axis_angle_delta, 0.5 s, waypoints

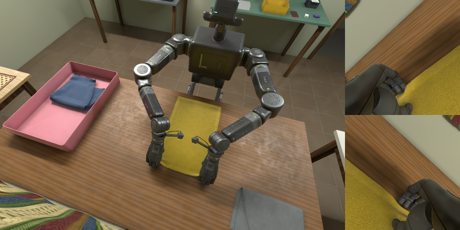R 699 -128 16, -3 0 -100, 100 6 -3, 31, tips 15 23 125, 21 69 125, 4 69 125, -13 68 122, -28 71 109. L 699 104 15, -3 0 -100, -100 5 3, 29, tips 15 -24 124, 21 -67 125, 4 -69 125, -13 -67 122, -27 -74 110. Base. Camera 972 16 870, -55 -16 -82, -31 95 2

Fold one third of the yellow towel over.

right position: -0.7 -0.1 -0.2; rotation: -0.47 -0.86 -0.20 0.1; gripper: 1.4; thumb: 0.0 0.9 0.0; index: 0.0 -0.9 0.0; middle: 0.0 -1.0 0.0; ring: 0.0 -1.0 0.0; little: 0.0 -1.1 0.0
left position: -0.7 0.0 -0.2; rotation: 0.32 0.95 -0.01 0.2; gripper: 1.5; thumb: 0.0 -0.6 0.1; index: 0.0 1.0 0.0; middle: 0.0 0.8 0.1; ring: 0.0 1.0 0.0; little: 0.0 0.9 0.0
base: 0.0 0.0 0.0
